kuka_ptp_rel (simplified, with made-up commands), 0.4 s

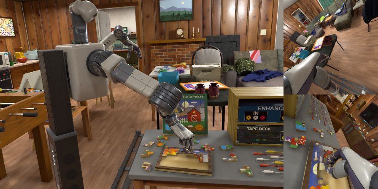R joints 31 70 -73 119 24 -94 137, 365 -417 48, 1 -3 -100, 22 -98 3, 3, tips 15 37 124, 24 55 126, 6 56 125, -10 41 59, -22 40 54. L joints 76 57 -44 110 66 -98 40, 550 295 447, 0 0 -100, -100 0 0, 96, tips 15 12 123, 21 -106 124, 4 -106 125, -13 -107 122, -28 -104 102. Torso joints 753. Base. Camera -387 -1172 611, 54 80 -25, 82 -57 -6

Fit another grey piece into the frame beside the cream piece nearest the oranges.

R: PTP_REL {A1 0.31, A2 -1.34, A3 0.06, A4 -1.39, A5 0.58, A6 -1.46, A7 -0.56}
R: GRIP(0.0)
L: PTP_REL {A1 0.01, A2 0.02, A3 0.02, A4 0.08, A5 0.02, A6 -0.03, A7 0.05}
